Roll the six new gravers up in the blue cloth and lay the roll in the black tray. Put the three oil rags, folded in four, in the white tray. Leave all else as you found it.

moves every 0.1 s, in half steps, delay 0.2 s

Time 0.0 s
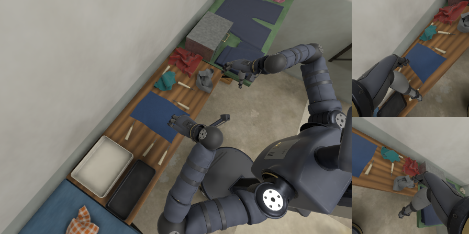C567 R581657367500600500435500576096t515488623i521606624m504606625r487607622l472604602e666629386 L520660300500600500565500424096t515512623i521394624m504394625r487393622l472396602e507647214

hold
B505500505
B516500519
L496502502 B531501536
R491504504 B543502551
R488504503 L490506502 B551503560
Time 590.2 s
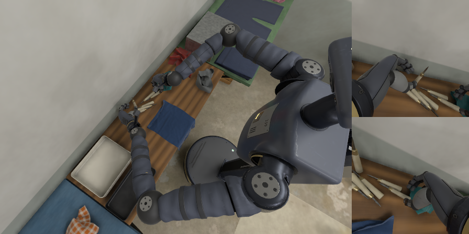C567 R486703377495600496435500576030t515524624i524569625m506569625r490540566l478539560e568620398 L451696341516557580598500481028t515475625i524432626m507432625r490460566l479461560e491639228

R497510497505500496500t500501500i500499500m501500500r499500500l501500500 L501506508
R496512495504500494500t500504499i500498500m500498500r500500499l500500499 L502508510
R497510497502500495500t500499500i500502500m500501500r500500501l500500501 L501506508
R499508498503500497500t500506499i500498500m500497500r500500499l500500499 L501506508
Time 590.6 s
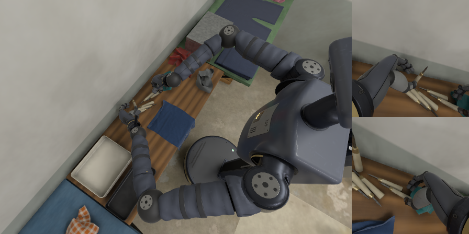C567 R485704376497600498435500576026t515527624i524568625m507568625r490540566l479539559e566621396 L451697343516557580598500481028t515475625i524432626m507432625r490460566l479461560e491640229

R500508500t500499500i500500501m500500501r500500501l500500501 L502506510
R497508499502500499500t500505499i500497499m500497499r500500499l500500499 L502504510
R497508499502500499500t500497501i500499500m500500501r500500501l500500501 L502504510e506516504
R500508500502500499500m500500501 L501506508e506518504
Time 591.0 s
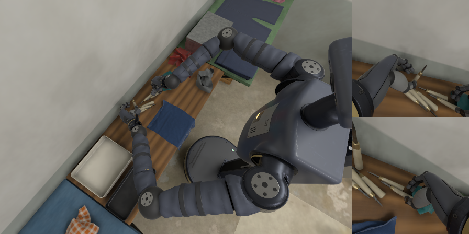C567 R485706376499600500435500576021t515530623i524566625m506566625r490540566l478539559e565622394 L451699345516557580598500481028t515475625i524432626m507432625r490460566l479461560e491641231

R500510500m500501501 L503508507e503510507
R500510500 L501506508
R502510499m500500499 L504506509
R502510499 L504506509
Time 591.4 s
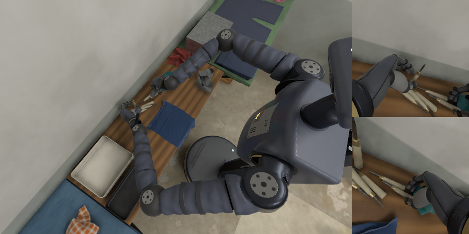C567 R485708376499600500435499576024t515527624i524567625m506567626r490540566l478539560e564624393 L452700346516557580598500481028t515475625i524432626m507432625r490460566l479461560e492644233

R500510500 L501506508
R500512500 L501506508
R500510500 L501506508
R500506500
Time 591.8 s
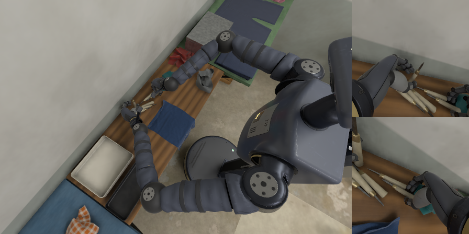C567 R485711376499600500435500576025t515527624i524567625m506567625r490540566l478539560e564625392 L452702348516557580598500481028t515475625i524432626m507432625r490460566l479461560e492645235

hold
hold
hold
Rt500502500i500499500m500499500 Lt500497500i500502500m500501500
Rt500507498i500497499m500497499r500500498l501500498 Lt501492498i500504499m500503499r500500498l500499498
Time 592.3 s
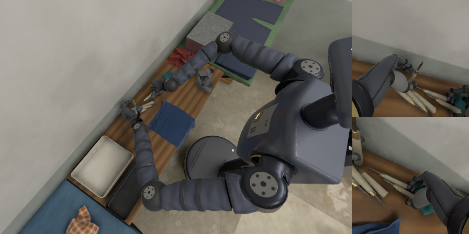C567 R485712376499600500435499576025t515527624i524567625m506567625r490540566l478539560e564626392 L452702349516557580598500481028t515475625i524432626m507432625r490460566l479461560e492646235

Rt500501500i500499500m500499500r500500499l501500500 Lt500498500i500502500m500502500r499500500l500499500
Rt500503500i500498500m500499500l500500499 Lt500496499i500502499m500502499r500500499l500500499
Rt501506499i499497500m500498500r500500498l500500498 Lt500501501i500501501m500501501r500500501l500500501
Rt500499500i500501500m500500501r500500501l500500501 Lt500499500i500501500m500501500
Rt500503500i500498500m500498500r499500500l501500500 Lt500495499i500503500m500503500r500500499l500500499
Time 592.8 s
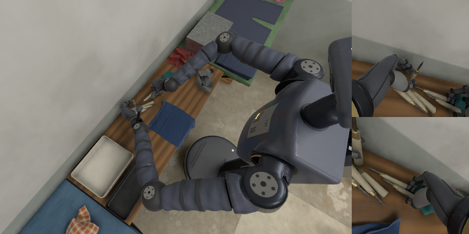C567 R485712376499600500435499576019t515531624i524564625m506565625r490540565l479539559e564626392 L452702349516557580598500481020t515470624i524435625m507434625r490460565l479461559e492646235

Rt500498501i501500500m500501500r500500502l500500501 Lt500499500i500501500m500501500r500500501l501500500
Rt500504499i500497499m500498499r500500499l500500499 Lt500496499i500503499m500502499r500500499l500500499
Rt500499500i500501500m500500501r500500501l500500501 Lt500502501i500499500m500499500r500500501l500500501
Rt500503499i500499500m500498500r500500499l501500500 Lt500498500i500502500m500502500r500500499l500501500
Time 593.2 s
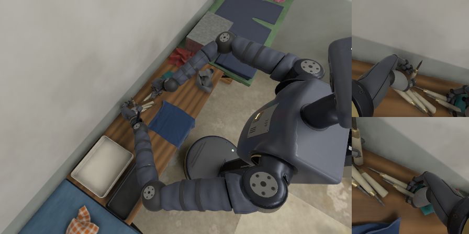C567 R485712376499600500435499576016t515533624i524563625m506564625r490540566l479539559e564626392 L452702349516557580598500481016t515468624i524437625m507436625r490460566l479461559e492646235

Rt500506499i499497500m500496499r500500497l500500498 Lt501494498i500503499m500504499r500500497l500500498
Rt501508498i499496499r500500497l501500497 Lt500499500i500501500m500501500r500500501l501500500
Rm500496498r500500497 Lt500499500r500500501
Rt500507498i500496499r500500497l501501498 Lt500497500i499502500m500501500r500499500l501500500
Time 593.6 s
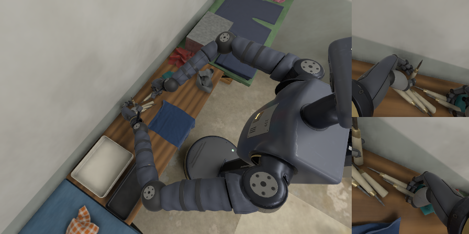C567 R485712376499600500435499576012t515535623i523561625m506562625r490540564l479539558e564626392 L452702349516557580598500481011t516465623i524439625m507439624r490460564l478461558e492646235

Rl501500498 Lt501492498i499504499m500503499r500500497l500500497
Rr500500497l500500498 Lr500500497
Rr500501497l500500498 Lt500493498i500505499m500503499r500500497
Rm499496499l500500498 Lr500500497l501499498
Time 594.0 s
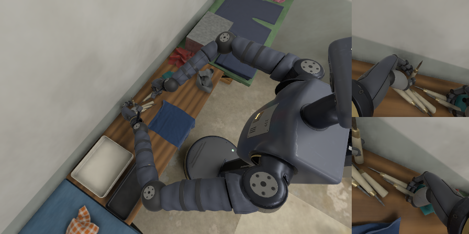C567 R485712376499600500435499576011t515536623i524561625m507562625r490540561l479540555e564626392 L452702349516557580598500481009t515464623i523439625m507440624r490460563l479461557e492646235

Ll501499498
Rr500501498l500501498 Lt501493498r500500497l501499498
Ll500500498
Lr500499497l500500498
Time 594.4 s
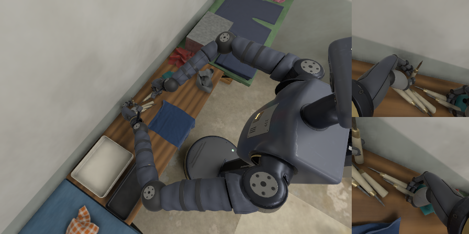C567 R485712376499600500435499576011t515536623i524561625m506562625r490541558l479540553e564626392 L452702349516557580598500481008t515463623i524440625m507440624r490460560l479460554e492646235

Rr499501499l500501499
hold
Li499505498m499503499r499499499l500499499
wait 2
R502476499498498501500e504480509 L500486496r500499499l500499499
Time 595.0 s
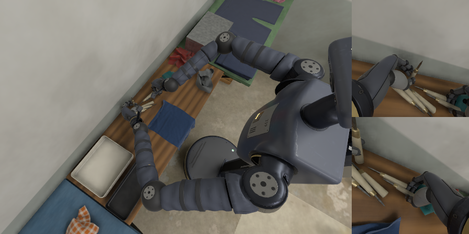C567 R485712376499600500435499576011t515536623i524561625m506561625r490542556l478542551e564626392 L452702349516557580598500481008t515463623i524440625m506440624r490458557l479459552e492646235

R501454497497496503500e510466518 L499474492498502501500
R503452497497494503500e512468519 L497464488496504502500
R505462491496492502500e511476515 L498462486494504501500
R509474485498492501500 L499468483492504501500
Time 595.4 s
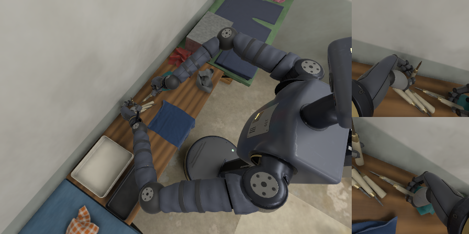C567 R485704375498600498433500574011t515536623i524561625m506561625r490542556l478542551e566621395 L452697347516558579598500479008t515463623i524440625m506440624r490458556l478458551e490640234

R515486474500492500500 L498476481492506501500
R524492464500492500500 L499482477490506502500
R529492457500490500500 L501484471486508504500
R534494453500490500500e501492502 L506484467485510504500
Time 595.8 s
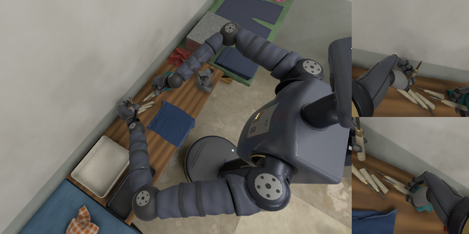C567 R488700370497600498428500570011t515536623i524561625m506561625r490542556l478542551e567618397 L452692343519564575597500476008t515463623i524440625m506440624r490458556l478458551e488630231

R536496452500492500500e497494497 L507484465483510505500
R536498452500492500500e497496497 L508488462481510506500
R535500455500490500500 L507488460481510506500
R536504456499490498500 L509490459479510507500
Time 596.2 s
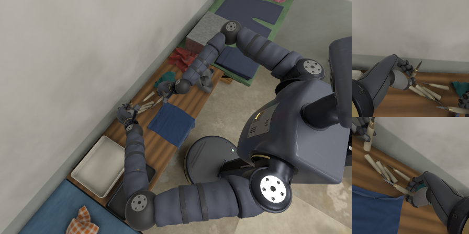C567 R496699359497600498424499565011t515536623i524561625m506561625r490542556l478542551e567617397 L453689335521574564595500469008t515463623i524440625m506440624r490458556l478458551e486616229

R537508460501492497500 L509488459480510509500
R539516459503490497500 L509490461480510509500
R537520460503490497500e487508486 L508492464481510506500
R529524470 L506494469483508507500e506462498
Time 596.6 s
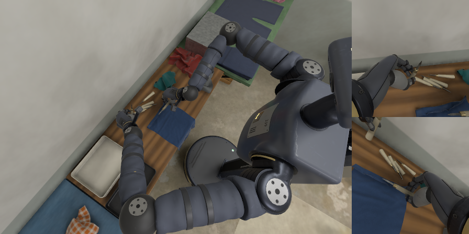C567 R505701350499600499419500559011t515536623i524561625m506561625r490542556l478542551e567619397 L455687325520584551592501462008t515463623i524440625m506440624r490458556l478458551e487603227

R518528481502496499500 L508496473485506506500e505478491
R509536490 L506498478487506506500e504484494
R502538499 L504498485491506504500e503488497
R501526502 L503500492e502492499
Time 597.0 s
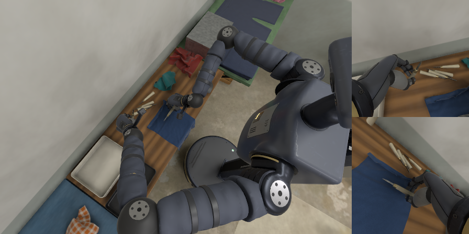C567 R509708345500600500417499556011t515536623i524561625m506561625r490542556l478542551e565622394 L456686318519590540590501457008t515463623i524440625m506440624r490458556l478458551e488596226

hold
hold
L500498500
hold
R500500500
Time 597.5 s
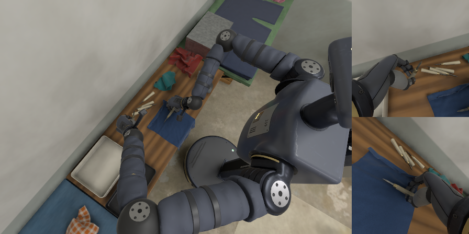C567 R509711346500600500417500556011t515536623i524561625m506561625r490542556l478542551e565624394 L457686317519591538590500456008t515463623i524440625m506440624r490458556l478458551e488595226

Rt501506498i500497499m500497499r500501500
Rt500502500i500499500m500499500
Rt500499500i500501500m500501500r500499500
Rt500498500i500502500m500502500r500499500
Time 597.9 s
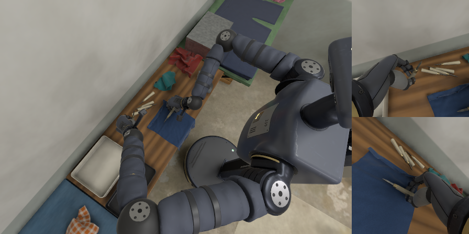C567 R509711346500600500417500556011t515535624i524561625m506562625r490543556l478542551e565624394 L457686317519591538590500456008t515463623i524440625m506440624r490458556l478458551e488595226

hold
hold
Rt500496500i500503500m500503500r500500502l500499501
Rt500495500r500500504l500499504
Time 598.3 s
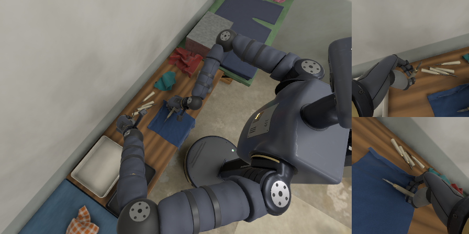C567 R509711346500600500417500556015t515534624i524563625m506564625r490542556l478542551e565624394 L457686317519591538590500456008t515463623i524440625m506440624r490458556l478458551e488595226

Ri500503500r500499503l500499503
Rt500497500r500499506l501499505
hold
Rr500500504l500500503
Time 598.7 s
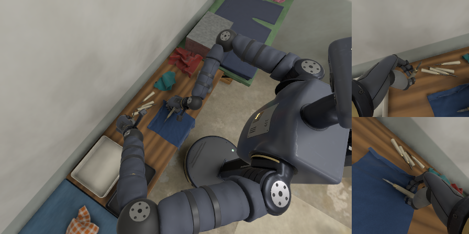C567 R509711345500600500417500556022t515529624i524566625m506566625r490541560l478540555e565624394 L457686317519591538590500456008t515463623i524440625m506440624r490458556l478458551e488595226

Rt500499501r500500502l500500502
Rr500500502
Rl501500501
R500496500t500499500i500501500m500501500l501500501
R500476500
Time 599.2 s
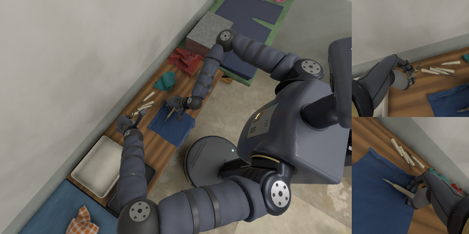C567 R509711345500600500417500556024t515527625i524566625m506566625r490540565l478540558e565624394 L457686317519591538590500456008t515463623i524440625m506440624r490458556l478458551e488595226

R501456502
R500456504
R499466509
R490474517498502501500
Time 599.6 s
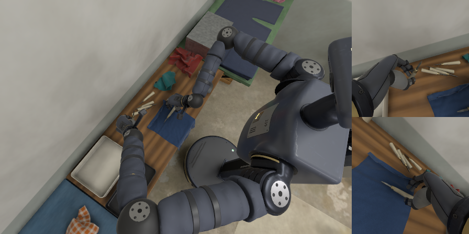C567 R509704346500600500417500556026t515526624i524567625m506567625r490541566l479540559e566620395 L457686317519591538590500456008t515463623i524440625m506440624r490458556l478458551e488595226

R481482526494502502500t500499500i500501500m500501500e513482514 L502500499498500501500
R472486536493502505500e516484517 L513502494491502504500e500500500
R464488544493502505500e518490516 L528504490484504509500e501500493
R459490546493504505500e515494515 L538508488479506511500e500500496
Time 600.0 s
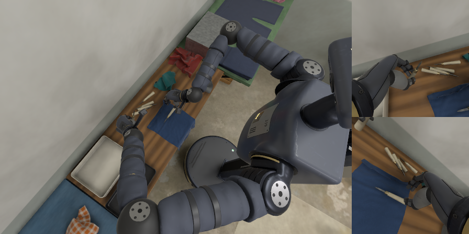C567 R505699351498600497418500557027t515526624i524568625m506568625r490541566l479540559e569616399 L458686317518592535589500455008t515463623i524440625m506440624r490458556l478458551e488595226

R456492545493504505500e511498511 L543512488475506513500e498506501
R455494543495504504500e506500504 L544512490474506515500e497508508
R454496539497504503500e499500498 L541512493476506515500e496508515
R452500531499506503500 L540512498477506512500e494512522
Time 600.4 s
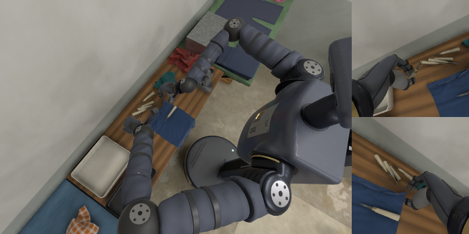C567 R495698361494600492420500559028t515526624i524568625m506568625r490541566l479540559e571615401 L467689313509598518587501451008t515463623i524440625m506440624r490458556l478458551e488596226

R452504525500508500500 L545514503475506513500e492518532
R449508522502510499500 L546516506476504515500e491522541
R443512520504510498500 L546518511478504514500e492526547
R446518517504510498500 L545518513478504514500e493528555
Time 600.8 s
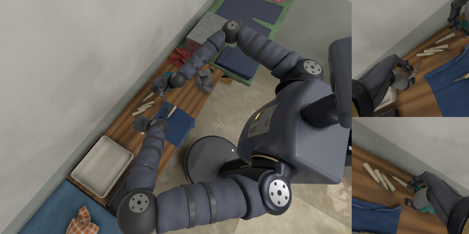C567 R484698367494600493423500564028t515526624i524568625m506568625r490541566l479540559e567617397 L476692313499600499585500448008t515463623i524440625m506440624r490458556l478458551e486600233

R454520513502510499500 L543518514478504514500e496528561
R471528508502508499500 L545522518476504515500
R485532504 L546524522477502517500
R494540502 L549526527475502517500
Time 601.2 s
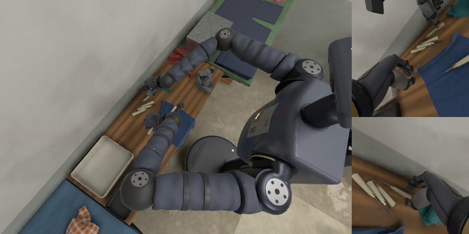C567 R474703370495600495428500569028t515526624i524568625m506568625r490541566l479540559e560622389 L485696316488598482584500445008t515463623i524440625m506440624r490458556l478458551e485606247

R501544502 L549528529475502517500
R501530497 L539530525480502513500
L525534518486502508500e518538551
L512538508493500505500e509546520
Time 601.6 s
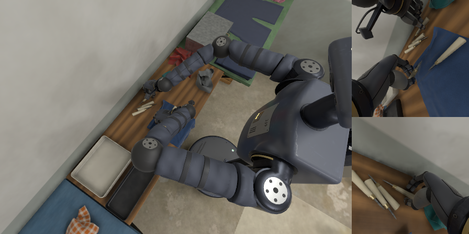C567 R473712370495600495428500569028t515526624i524568625m506568625r490541566l479540559e560627386 L495702321476591465583500444008t515463623i524440625m506440624r490458556l478458551e489612268

R500500500 L503538501e503540503
L499524498e502522499
Le502508499
hold
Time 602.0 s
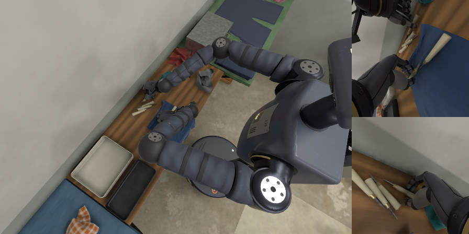C567 R473712370495600495428500569028t515526624i524568625m506568625r490541566l479540559e560628386 L496709322475589462583500444008t515463623i524440625m506440624r490458556l478458551e490620271

hold
Rt500502500i500498500m500498500
Rt501505499i500499500
Rt501509498i499497500m500496499r500500497l500500498
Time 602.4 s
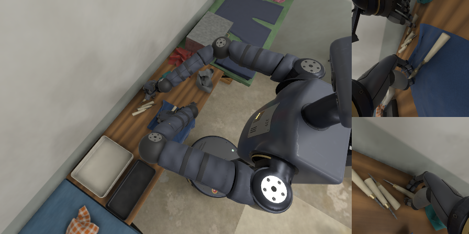C567 R473712370495600495428500569027t515526624i524568625m506568625r490541566l479540559e560627386 L496709322474589462583500444008t515463623i524440625m506440624r490458556l478458551e491621271

Rt501510498i499497500m500496499
Rt500504499m500498499r500500497l501500497
Rt500504499i500497499m500498499r500500497l501501498 Lt501495499i499504499m501502500r500499500
Rt500504499i500497499m500497499l501501498 Lt501496499m501501500l500500501
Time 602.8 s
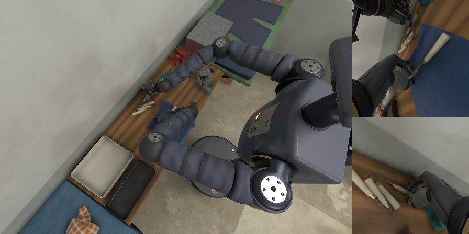C567 R473712370495600495428500569014t516535623i523564625m506564624r490540563l479540557e560627386 L496709322474589462583500444008t515463623i524440625m506440624r490458556l478458551e490621271

Rr500500497l500500498 Lt501497499i499503499r500500501
Rm500498500l500500498 Lt500498499i500502499m499500500
Rm500498500r500501497l500500498 Lt500499500i500501500m499500500
Rt500504499l500501498 Lt500501500i500499500m500499500r500500499l500500499
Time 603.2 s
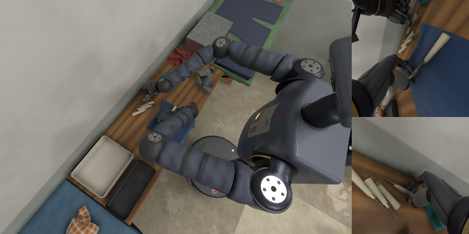C567 R473712370495600495428500569012t516536622i523563624m506562624r490540560l479540554e560627386 L496709322474589462583500444009t515464624i523440625m507441624r490457557l478458551e490621271

Ri500498500r500501498l500501498 Lt500502500i500498500m501497500
Rr500501498 Lt500503500i500497500m501496500
Rm500497499l500501499 Lm500498500
Rt500504499i500497499r500501499 Lt500503500m500499500r500501504l500500502
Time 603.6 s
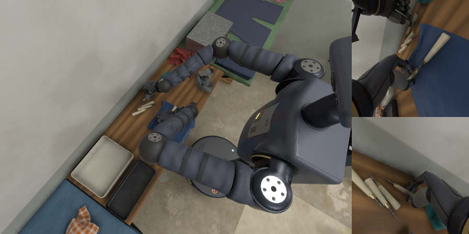C567 R473712370495600495428500569011t516536622i523562625m506562624r490542557l478541552e560627386 L496709322474589462583500444014t515466624i524438625m507438624r490458556l478458551e490621271

Rr499501499 Lt500503500l501502505
Lt500504500i500498500m500497500r500503505l501503505
Rt500505499 Lm500497501r500501505l501501504
Lt500503501i500498500r500501504l500500503
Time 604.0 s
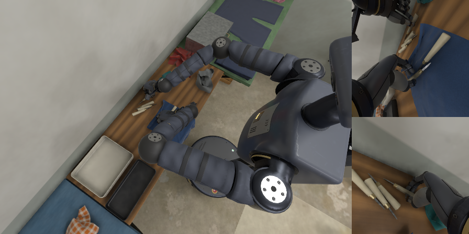C567 R473712370495600495428500569011t516536623i524562624m506562624r490543556l478542551e560627386 L496709322475589462583500444019t515470624i524436625m507436624r490459560l478460555e490621271

Lr500499503l500500503
Lt500501500r500500502
Rm500497499 Lr500500502
Rt501506498 Ll501500501
hold
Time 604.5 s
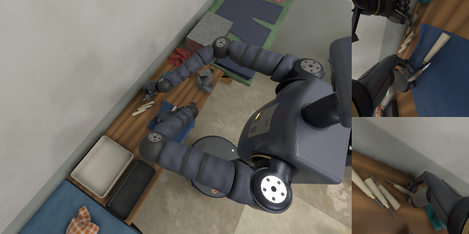C567 R473712370495600495428500569011t516536623i524562624m506562624r489543556l478542551e560627386 L496709322474589462583500444024t515473624i524434625m507434625r490460565l478461559e490621271

hold
L499474498505500496500t500501500i500499500m500499500
L497450497510500493500
L493448494514502492500
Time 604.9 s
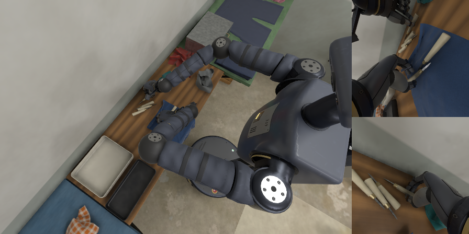C567 R473712370495600495428500569011t516536623i524562624m506562624r489543556l478542551e560627386 L496707322476590464583500444024t515473624i524434625m507434625r490460566l479461559e490619269

R499496498 L491462489517502488500
R502480499501500502500 L481472482520504485500e482472427
R502460499503498503500e501472513 L472478475523506482500i500499500m500499500
R504454500503498503500 L463482470524508481500
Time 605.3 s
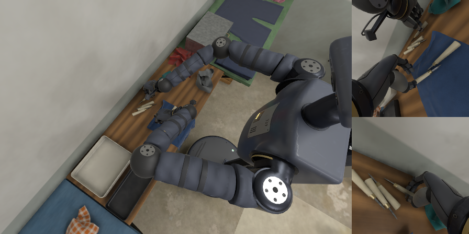C567 R473710370494600495428499569011t516536623i524562624m506562624r489543556l478542551e560626387 L494698320483596476582500443026t515474624i524433625m507433625r490460566l479461559e486612256

R510456498504496505500 L458484468524512481500
R521468498505494507500 L455486467524514481500
R530474498503492507500 L455488471523514482500t500501500
R543482499503490507500 L456492480517514484500
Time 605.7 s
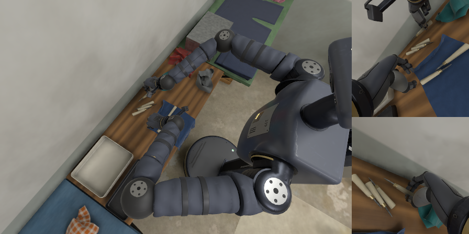C567 R475701370490600499426494567011t516536623i524562624m506562624r489543556l478542551e562620392 L485695314496600495577500436027t515474624i524432625m507432626r490460566l479461559e486609231

R553484497504488509500e536480539 L459494491514514487500
R558488493504488509500 L465496504509514492500
R555490487504488509500 L467500514503512497500
R549496483503492507500 L465504524500514500500e495502519
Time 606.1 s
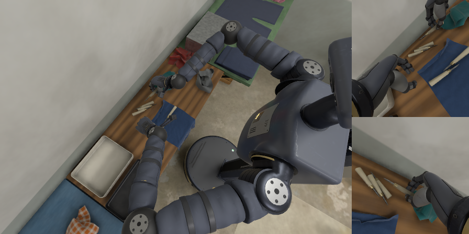C567 R486697369483599501421486560011t516536623i524562624m506562624r489543556l478542551e570616400 L477694312506600506569500428027t515474624i524432625m507432626r490460566l479461559e488608220

R543500479502496506500 L459504531500516500500
R540500472506500504500e503506501 L454506535500514500500
R539502464509500505500e492504492 L452506540500514500500e493504544
R538506456508500503500e486510487 L454510539500514500500e495518544
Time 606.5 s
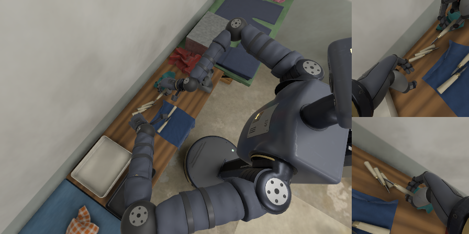C567 R496696365478598503420480557011t516536623i524562624m506562624r489543556l478542551e574617403 L467695318507600505561500421027t515474624i524432625m507432626r490460566l479461559e486606227

R538508451508502503500e479516481 L456512540501514502500e495524539
R536508447510502502500 L463512540501512502500
R534508448509502501500 L471514543501510502500
R532510452509502501500 L478518551500510504500
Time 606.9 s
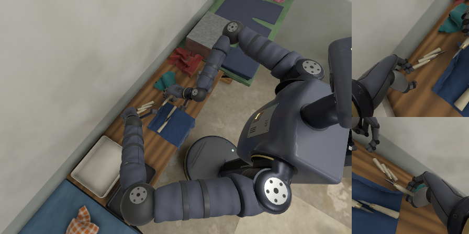C567 R505697354475596510421474555011t516536623i524562624m506562624r489543556l478542551e570621399 L458697327508600504552500415027t515474624i524432625m507432626r490460566l479461559e485611236

R527510456507502501500e470520465 L486524554498510505500
R523514462507502501500e474518470 L492530543
R517516469506500499500e488534477 L495536528499504503500
R510518478e501542487 L499546513
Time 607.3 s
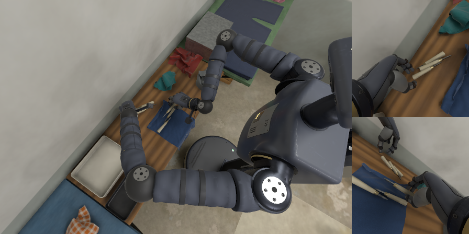C567 R511700345474595516422470555011t516536623i524562624m506562624r489543556l478542551e564626392 L454703338506600503546500411027t515474624i524432625m507432626r490460566l479461559e485617248

R504522489502500499500e506538493 L502550504501500502500
R503534497e511542495 L500532500
R502542499e518550497
R501528502
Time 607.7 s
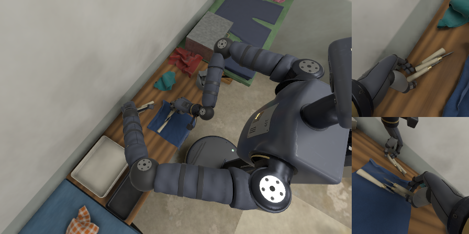C567 R512705342475595518422469554011t516536623i524562624m506562624r489543556l478542551e565635390 L454712340505600503545500411027t515474624i524432625m507432625r490460566l479461559e486623252

hold
Lm499499500
hold
R500500500 Lt500498500i500502500m500502500
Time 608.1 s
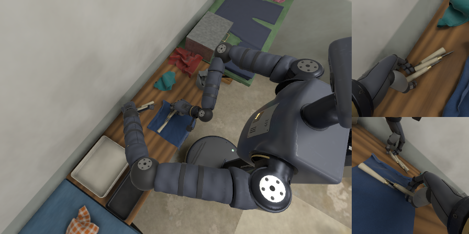C567 R512709342475595518422469554011t516536623i524562624m506562624r489543556l478542551e567639390 L454712340505600503546500411027t515474624i524432625m506432625r490460566l479461559e486623252

Lt501496499m500503499
Lt501492498i499504499m500505498r500500497l500500498
Lt501491498i499504499m500505498
Lt500496500i500502500m500502500r500500497l501500497
Lt499504502i501499501m500498502r500500502l500500502
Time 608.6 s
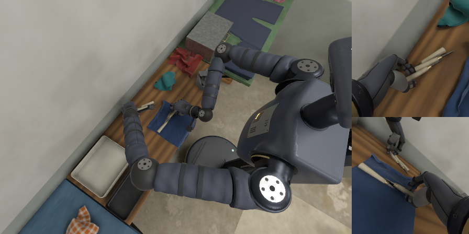C567 R512709342475595518422469554011t516536623i524562624m506562624r489543556l478542551e567639390 L454712339505600503546500411016t516467623i523436625m506436624r490460564l479461558e486623252

Lt500503501i500499500m500499501l500500502
Lt500495499i500504499m500503499r500499499l500500499
Rt500504499i499499500 Lt500494499m500504499r500500497
Rt500501500i500499500m500499500 Lt500498501i500503501m500503501r500500501l500500501
